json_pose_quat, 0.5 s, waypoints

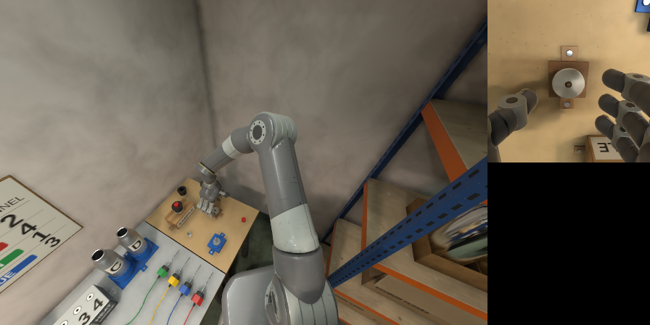R 558 202 812, -3 3 -100, -77 64 5, 69, tips 0 -48 176, 30 45 178, 0 45 178, -30 45 178. Base. Camera 20 141 1627, 71 -14 -69, -19 -98 0
{"arm": {"position": [0.558, 0.202, 0.812], "rotation": [0.009, 0.423, -0.906, -0.021], "gripper": 0.069, "thumb": [0.000, -0.048, 0.176], "index": [0.030, 0.045, 0.178], "middle": [0.000, 0.045, 0.178], "ring": [-0.030, 0.045, 0.178]}, "base": [0.000, 0.000, 0.000]}

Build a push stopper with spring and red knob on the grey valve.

{"arm": {"position": [0.557, 0.201, 0.768], "gripper": 0.053, "thumb": [0.000, -0.040, 0.176], "index": [0.030, 0.039, 0.178], "middle": [0.000, 0.039, 0.178], "ring": [-0.030, 0.039, 0.178]}}
